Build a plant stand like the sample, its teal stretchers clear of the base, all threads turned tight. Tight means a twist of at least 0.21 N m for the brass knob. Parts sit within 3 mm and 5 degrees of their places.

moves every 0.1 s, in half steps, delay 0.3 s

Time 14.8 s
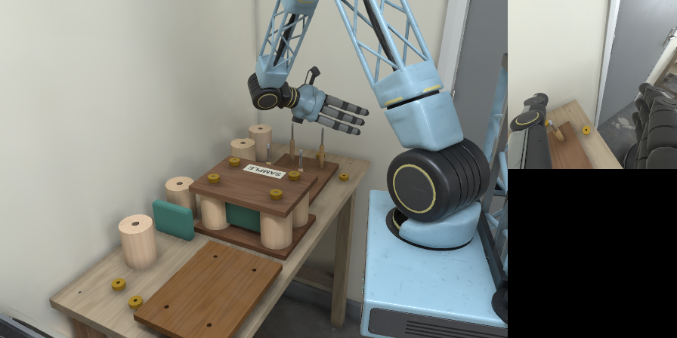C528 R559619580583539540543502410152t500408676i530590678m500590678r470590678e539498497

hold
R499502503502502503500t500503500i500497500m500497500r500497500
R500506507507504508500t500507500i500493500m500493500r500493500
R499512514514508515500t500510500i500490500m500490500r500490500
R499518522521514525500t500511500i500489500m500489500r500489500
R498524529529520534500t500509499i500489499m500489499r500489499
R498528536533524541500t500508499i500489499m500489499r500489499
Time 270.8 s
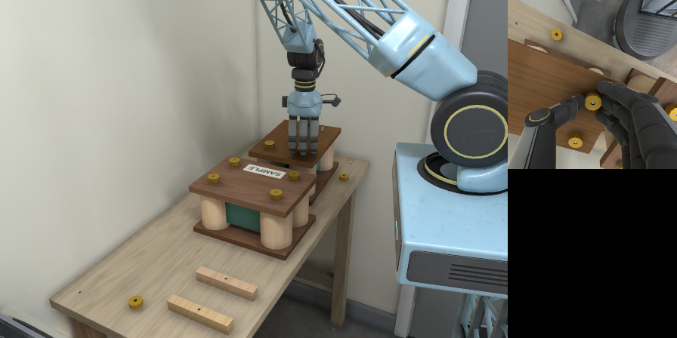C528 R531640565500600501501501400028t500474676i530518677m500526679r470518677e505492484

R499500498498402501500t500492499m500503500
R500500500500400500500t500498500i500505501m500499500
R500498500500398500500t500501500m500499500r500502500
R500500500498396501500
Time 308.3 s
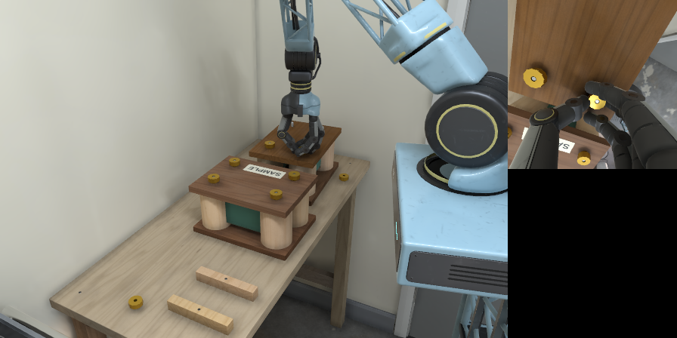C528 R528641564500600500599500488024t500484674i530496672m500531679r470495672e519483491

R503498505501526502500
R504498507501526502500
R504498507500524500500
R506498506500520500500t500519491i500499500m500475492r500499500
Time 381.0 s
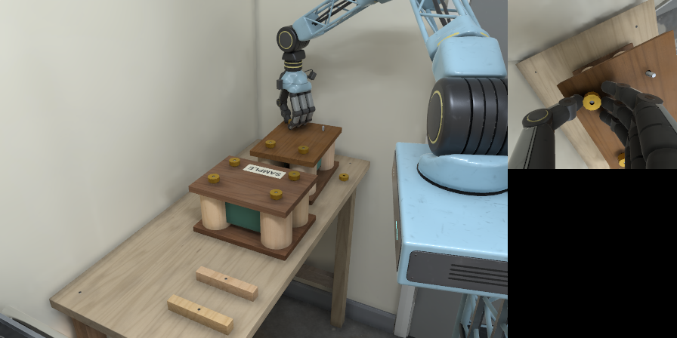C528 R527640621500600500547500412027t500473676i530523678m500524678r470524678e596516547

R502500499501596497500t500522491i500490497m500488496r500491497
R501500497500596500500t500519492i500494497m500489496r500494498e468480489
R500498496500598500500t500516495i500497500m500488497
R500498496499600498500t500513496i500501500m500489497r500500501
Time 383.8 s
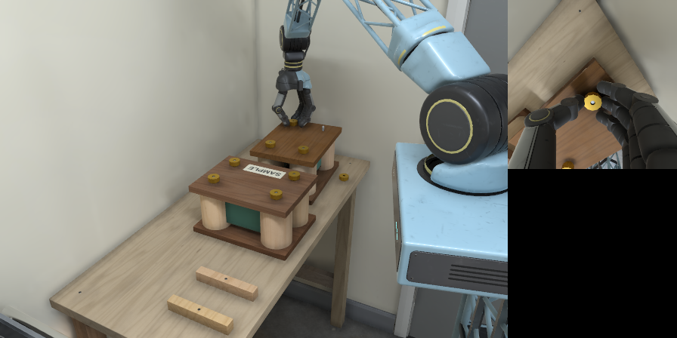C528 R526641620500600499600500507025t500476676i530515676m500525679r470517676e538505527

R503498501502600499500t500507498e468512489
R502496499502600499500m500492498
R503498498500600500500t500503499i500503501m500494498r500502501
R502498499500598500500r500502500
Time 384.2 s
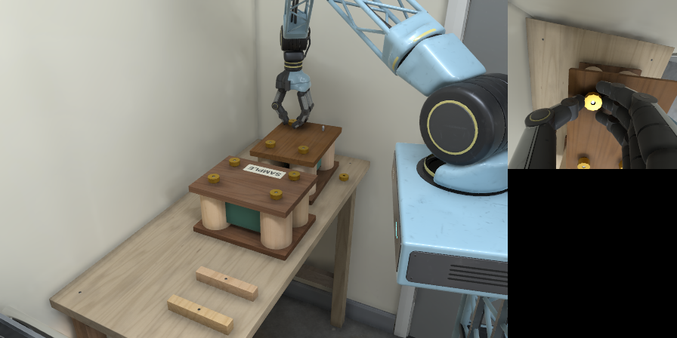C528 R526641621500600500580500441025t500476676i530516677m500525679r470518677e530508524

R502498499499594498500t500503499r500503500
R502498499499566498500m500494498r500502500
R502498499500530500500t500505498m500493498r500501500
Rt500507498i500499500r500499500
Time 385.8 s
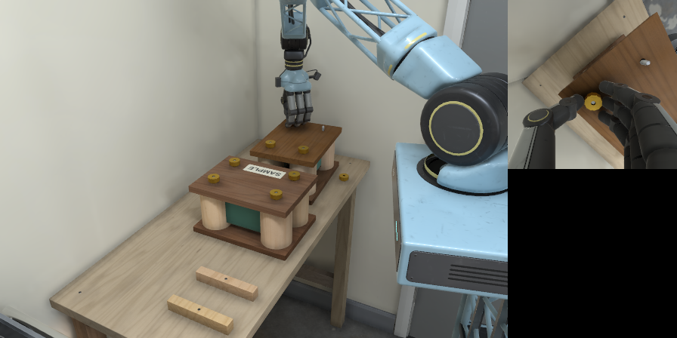C528 R527640621500600500560500420035t500470676i530524678m500529679r470526677e526510523

R501500497498400501500m500499500
R502500499499400503500r500501500
R499498498499400503500m500499500
R500498500500400500500
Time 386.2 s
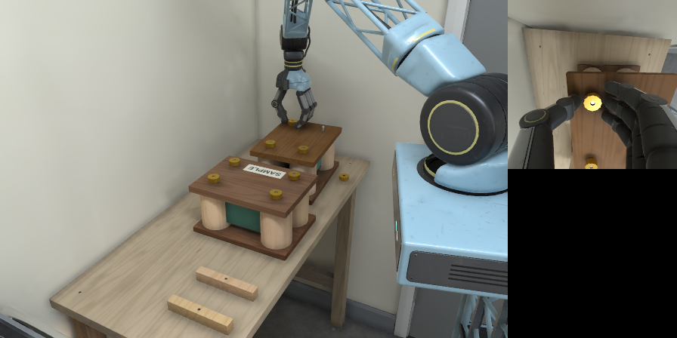C528 R527640621500600499596500471040t500468676i530530678m500531678r470529678e534507526

R500500500500398500500
R499502498498398501500e549488516
R501500497499396503500
R500498500499396503500
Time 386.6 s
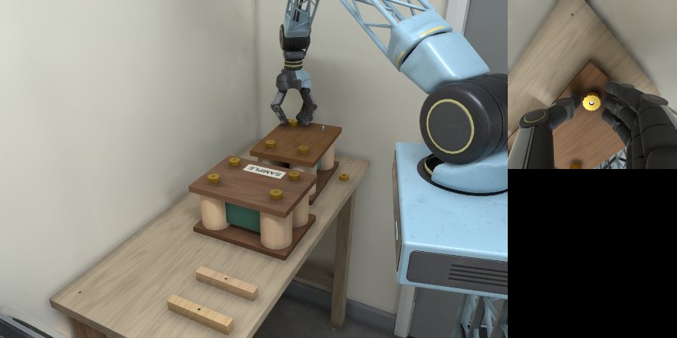C528 R527640621501600500587500549040t500467676i530530678m500531678r470530678e541504528

R499500498498396501500
R499500498498396501500
R502500499500396500500
R502500499501396502500
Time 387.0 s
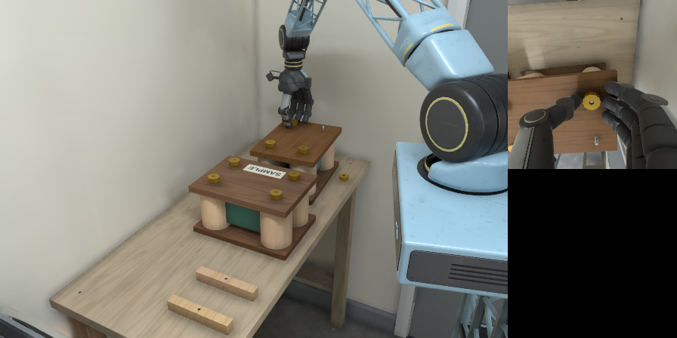C528 R527640621500600500540500592040t500467676i530530678m500531678r470530678e551502532

R499500498498396501500
R500500500498396501500
R500500500498396501500
R502500499498396501500e551506516
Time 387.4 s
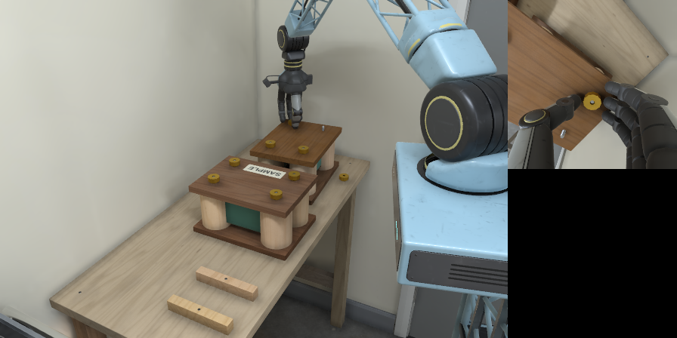C528 R527640621501600500459500591040t500467676i530530678m500531678r470530678e559502534

R500500500498396501500
R500500500499396503500
R499500498499398503500
R499498498500400500500
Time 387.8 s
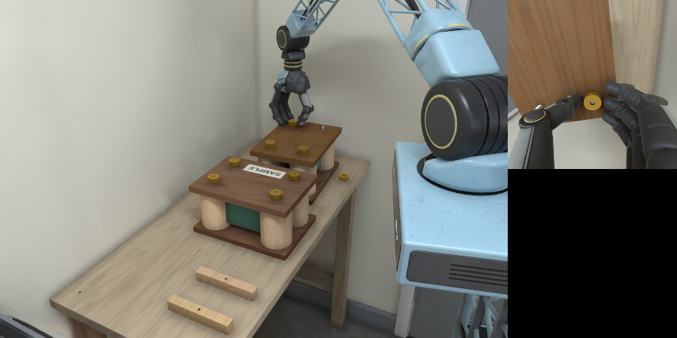C528 R527640621501600500408501539040t500467676i530530678m500531678r470530678e569503538

R500500500500400500500
R500500500498400501500
R500500500498400501500
R500500500499402503500e546520515
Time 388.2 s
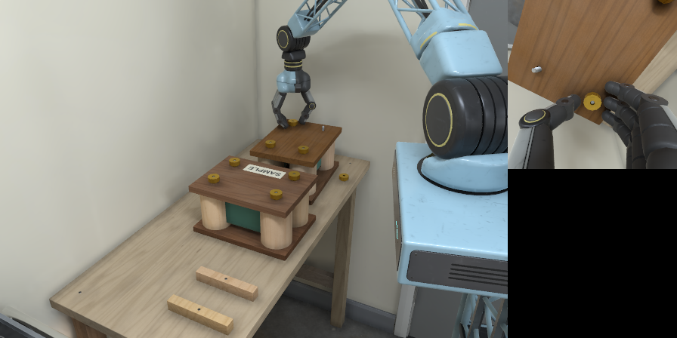C528 R527640621500600501403501477040t500467676i530530678m500531678r470530678e577505540

R499500498499402503500
R502500499500402500500
R500500500500402500500
R497500499498404501500
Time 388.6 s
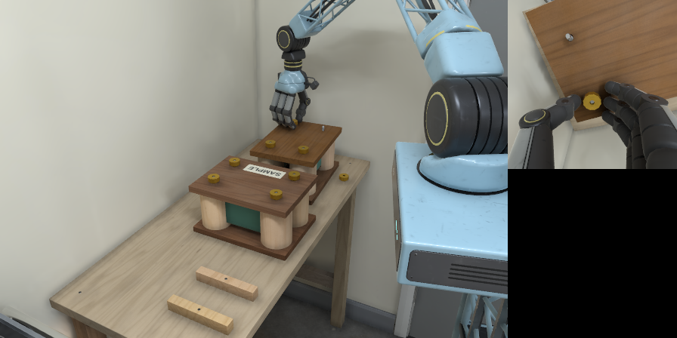C528 R527640621500600500441500420040t500467676i530530678m500531678r470530678e585509543

R500500500499404503500e540528514
R499500498499404503500
R499500498501404502500
R499500498500406500500
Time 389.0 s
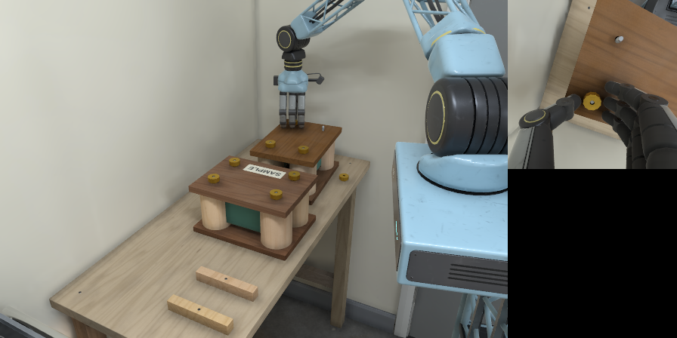C528 R527640621500600500506500400040t500467676i530530678m500531678r470530678e592513546

R500500500500428500500e524522509
R500500500500464500500
hold
hold
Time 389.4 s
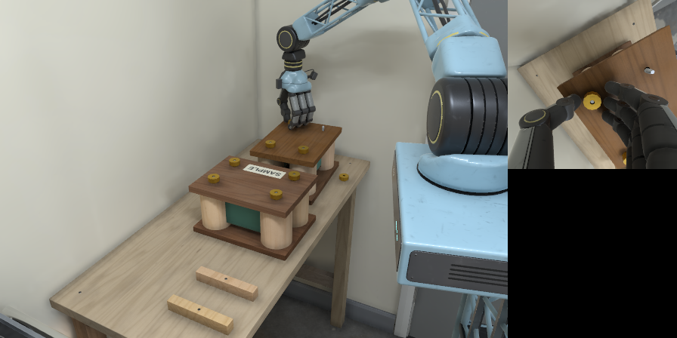C528 R527640621500600500563500423040t500467676i530530678m500531678r470530678e598518547

hold
hold
R500500500500504500500t500503499i500499500m500498500r500498500
R500500500500508500500t500506499i500495500m500494500r500495500
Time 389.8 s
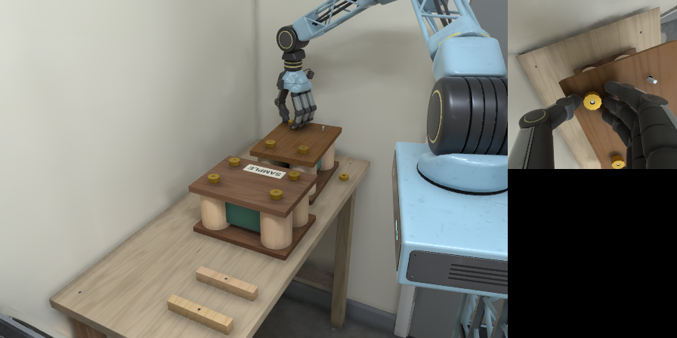C528 R527640621500600500566500425040t500467676i530530678m500531678r470530678e599518548

R500498500500508500500i500492500m500495500
R501498502500514500500t500505500i500496500m500495500r500495500
R500500500500544500500t500505500i500496500m500495500r500495500
R500500500500576500500i500496500m500499500r500495500
R499500498500592500500t500504499i500498500m500497499r500498500
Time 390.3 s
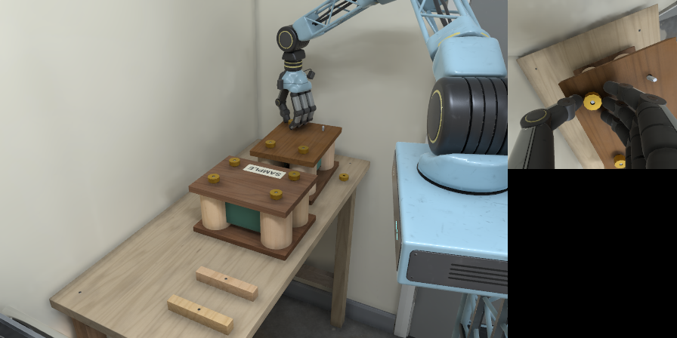C528 R527640621500600500563500422031t500472676i530525678m500526678r470526678e598518548

R502498499500596500500t500514495i500494498m500492497r500494498e471476489
R502498499502596499500t500522490i500490496m500487495r500491496
R502500499501596497500t500521491i500491497m500488496
R501498497499596498500t500520492i500493498m500487496r500493498e466480490
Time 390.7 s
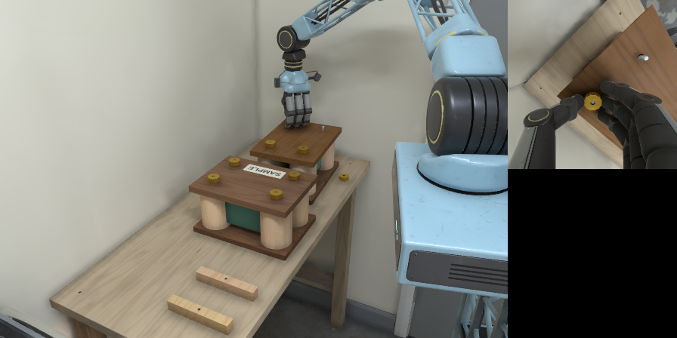C528 R527640621499600500507500400026t500475676i530521677m500524678r470521678e593513546

R500498496500596500500t500517494i500498500r500497500
R500498496502598499500t500516494r500499500
R499496494501600497500t500513495i500501501m500486497r500501501
R499498494499600498500t500512496i500502501m500488497r500502501e461482485
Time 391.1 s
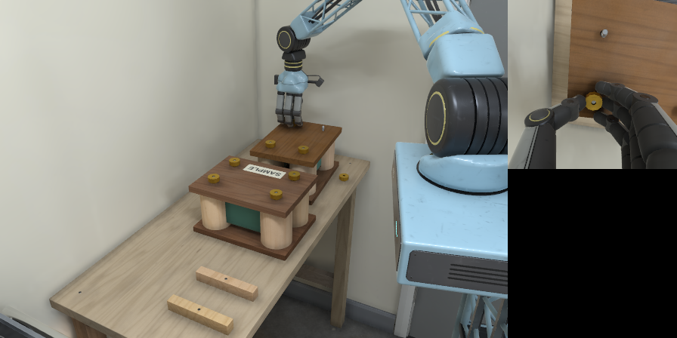C528 R527640622499600500449500414024t500478674i530512674m500525678r470513674e586509544

R498498497500600500500t500510496i500503501m500489497r500503501
R498496497502600499500t500508497i500503501m500491498r500504501
R496498498501600497500t500507498i500503501m500492498
R496498498501600497500m500491498r500503501
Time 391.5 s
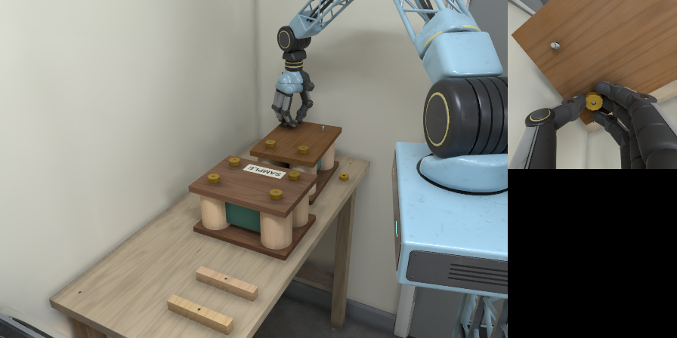C528 R527640621500600500406500467024t500478675i530513675m500525678r470513675e578506541

R497498499501602497500e460490486
R497498499502604499500t500509497m500490498r500500501
R497498499500604500500r500499500
R497498499500604500500m500491498r500499500
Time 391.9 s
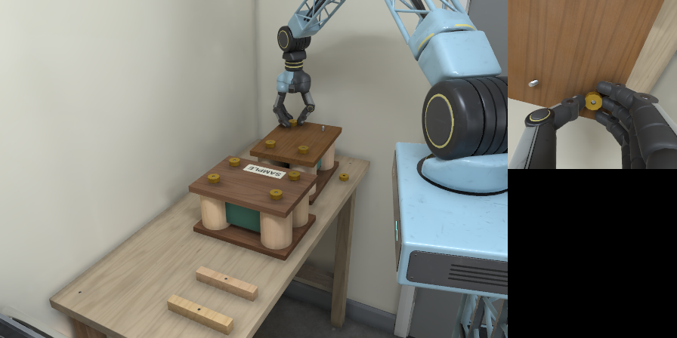C528 R527640621500600500411500545025t500476676i530516676m500525678r470517676e569503538

R498498501499604498500t500509497m500492498
R498498501501606497500t500508497r500501500
R498498501501606497500i500501501
R498498501502604499500t500507497m500493498
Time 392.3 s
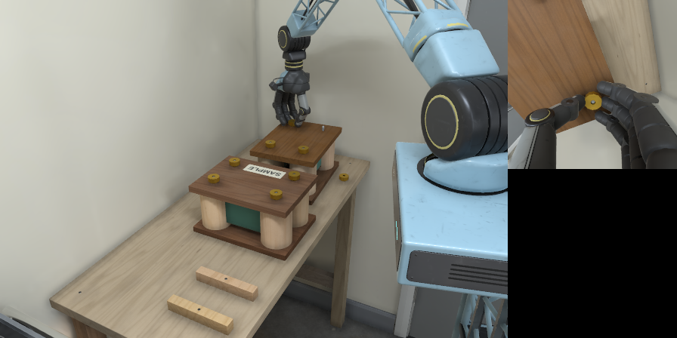C528 R527640621500600500456500590025t500476676i530516676m500524678r470516677e561502535

R499498503502604499500
R501496502502604499500
R501498502500604500500t500510497e462506487
R501498502500604500500i500499499r500499500
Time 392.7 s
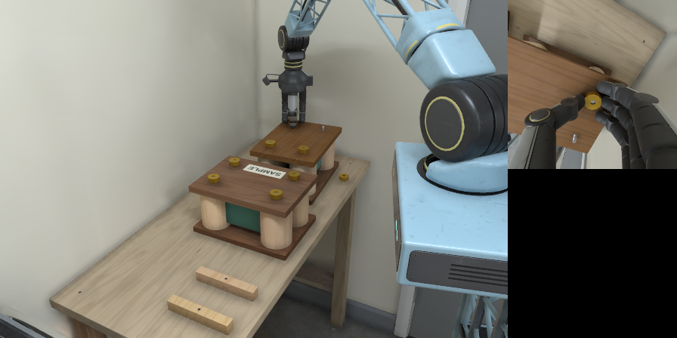C528 R527640621500600500538500593025t500475676i530517677m500524678r470517677e551502532

R501496502499606498500t500511497m500493498
R501496502501604497500
R502496503501602497500t500510497
R504496502502600499500t500509497e465510488
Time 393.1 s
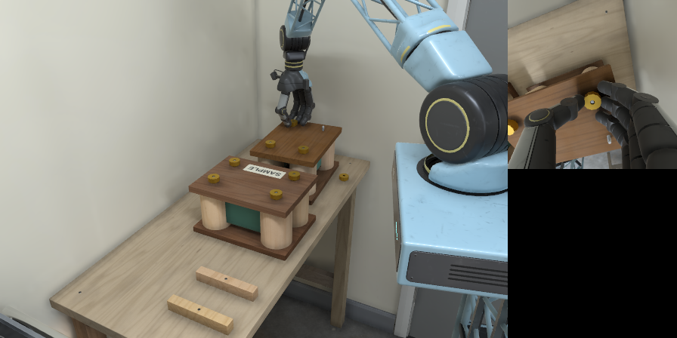C528 R527640621500600499590501543025t500475676i530517676m500524678r470517677e543504529

R504498502502600499500t500508497i500501501m500493498r500501500
R505496501502600499500t500507498i500502501m500494498r500502500
R505496501501600497500t500506498
R505496501499600498500
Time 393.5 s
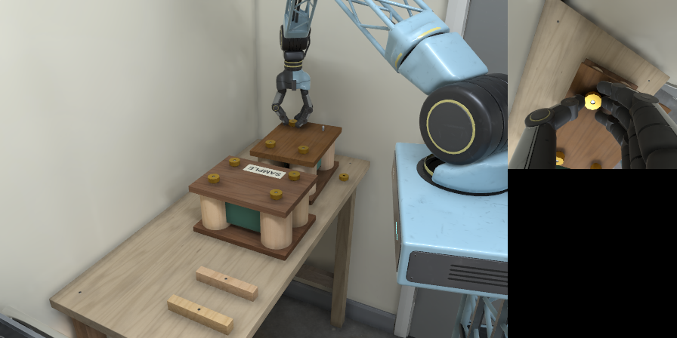C528 R526640621499600499598500481025t500476676i530516676m500524679r470516677e535506526

R504498500500600500500
R504498500502598499500
R504498500501594497500
R504498500499566498500t500507497
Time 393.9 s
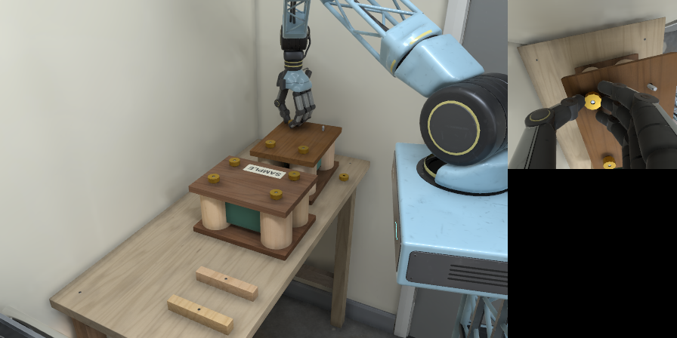C528 R527640621499600499562500422025t500476676i530518677m500524679r470518677e527509523

R502500499500530500500i500499500m500493498r500499500
Rt500507498m500492498
Rt500508498m500491498
Rt500507498m500492498r500499500
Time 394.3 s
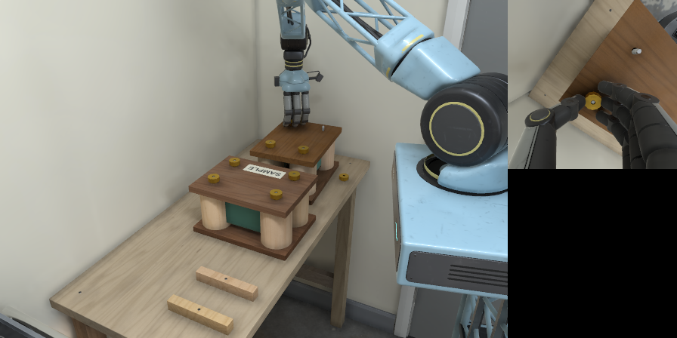C528 R527640621499600500512500401025t500476676i530518677m500525679r470518677e522512521

R502498499500496500500t500503499m500497499
R502500499500494500500t500499500i500501500m500501500r500501500
R501500497500492500500
R499502498500488500500t500499500i500502500m500501500r500502500
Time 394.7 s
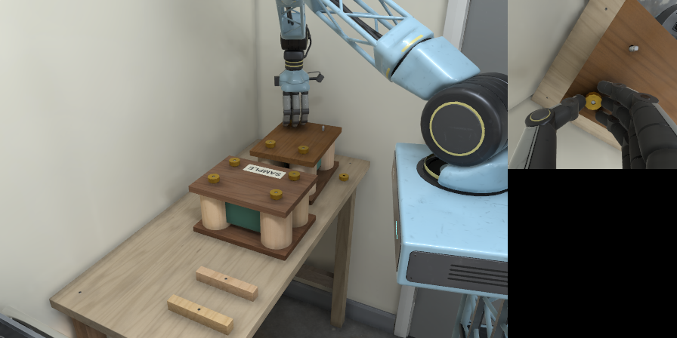C528 R527640621499600500512500401025t500476676i530517677m500525679r470517677e522512521

R499502498500462500500t500499500i500502500m500501500r500502500
R500502500500428500500t500498500i500503500m500503500r500504500
R500500500500406500500t500493499i500508500m500505499r500508500
R500498500498402501500t500491500i500510501r500509501e541478515
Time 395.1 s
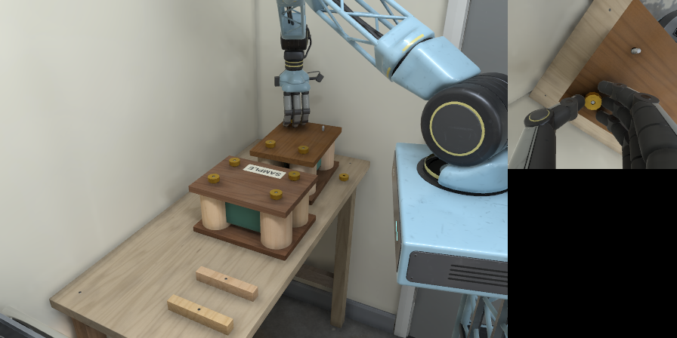C528 R527640621499600500524500403028t500474676i530519677m500527679r470519677e523512522

R499498498498402501500m500502499r500508501
R500498500500402500500t500497500i500505501
R501502497500400500500
R499500498498400501500t500501500
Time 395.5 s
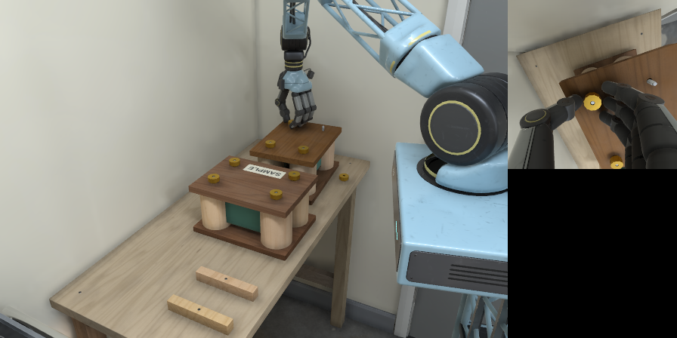C528 R527640621499600500580500440040t500467676i530527678m500531678r470527677e530508525

R500500500498400501500i500501500
R500500500499398503500t500501500
R501500497499398503500
R502498499498398501500r500501500e548488514
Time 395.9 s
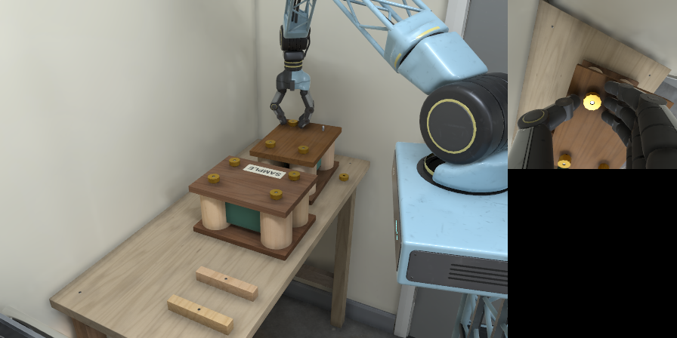C528 R527640621500600499599500515040t500467676i530529678m500531678r470529678e538505527

R500498500500398500500
R498500501501396502500
R499500498499396503500
R501500497498398501500
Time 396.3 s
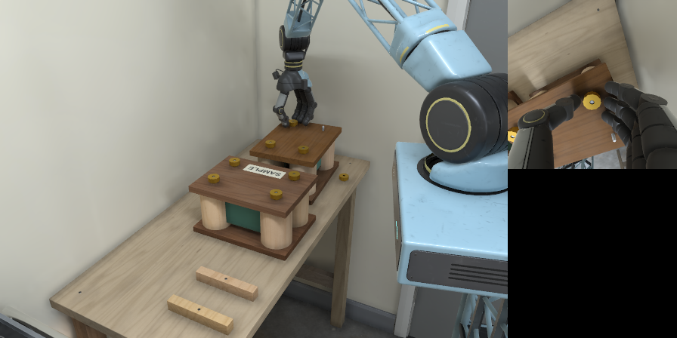C528 R527640621501600500570500571040t500467676i530530678m500531678r470530678e547503530

R502500499498398501500
R499500498498398501500
R500500500498398501500
R500500500500398500500e548502514
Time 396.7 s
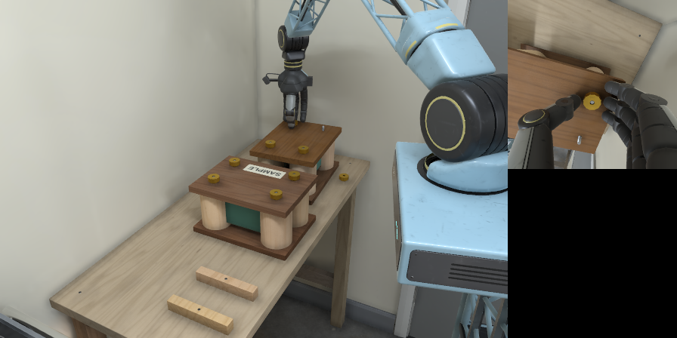C528 R527640621501600500504500600040t500467676i530530678m500531678r470530678e555502533

R502500499501400502500
R502500499499430503500
R500500500498468501500
hold
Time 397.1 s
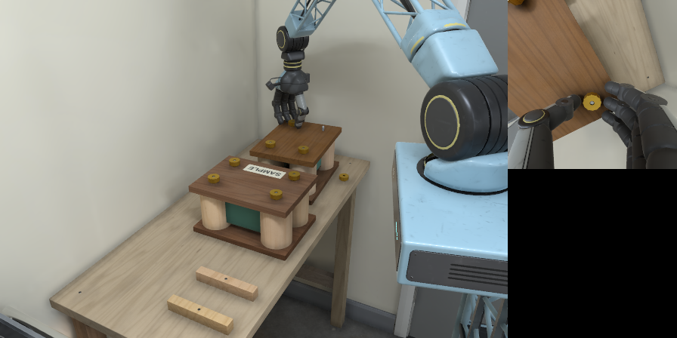C528 R527640621500600501431500572040t500467676i530530678m500531678r470530678e564502536

hold
R501500497500504500500t500501500i500499500m500499500
R502500496t500504500i500495500m500496500r500496500
R501500497500504500500t500505500m500495500
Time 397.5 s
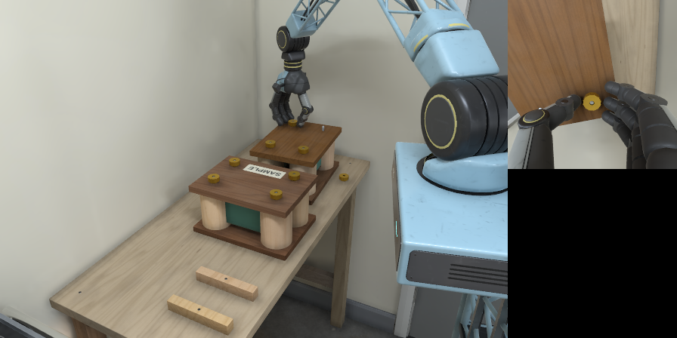C528 R527640621500600500426500567040t500467676i530530678m500531678r470530678e566503537

R503500498t500505500i500495500
R502500499500502500500t500505500i500495500m500495500r500496500
R502500496500502500500t500505500i500495500m500500501r500496500
R502500496500504500500t500505500i500495500m500501500r500496500
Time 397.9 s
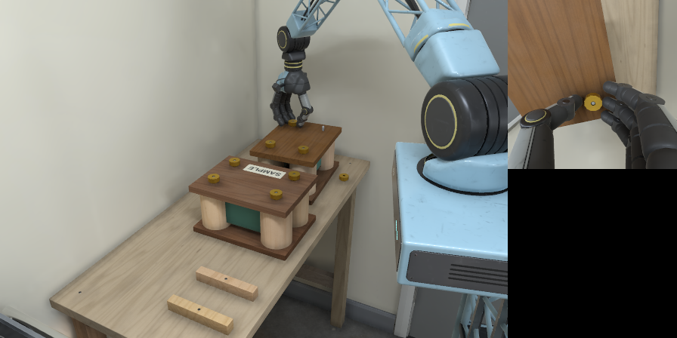C528 R527640620500600500428500569032t500471676i530525678m500527678r470527678e566502537

R502500496500506500500t500505500i500495500m500500499r500496500
R501502497500518500500t500505500i500495500m500499499r500496500
R501500497502532499500t500499500i500495500m500499500r500496501
R501500497502540499500t500499500i500495500r500496500
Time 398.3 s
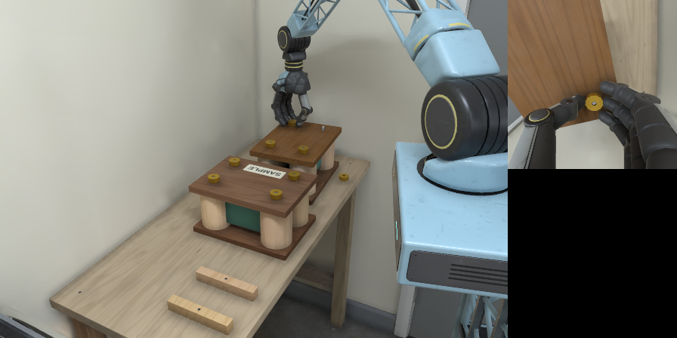C528 R527640620500600500430500571028t500476676i530520678m500528678r470522678e566502536

R498500497499540498500i500495500m500499500r500496500
R499500498499540498500i500495500r500495500
R502500499500540500500i500495500r500495500
R499500498500540500500i500495500r500495500
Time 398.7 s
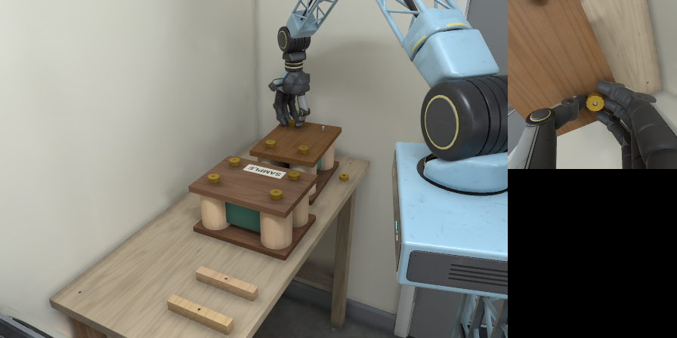C528 R527640619500600500449500586030t500476676i530514678m500530679r470518678e562501535

R502500499500540500500i500495500r500495500
R497502499500540500500m500498499r500495500
R499500498500540500500r500495500
R498500501499540498500t500504499i500498499m500497499r500498499
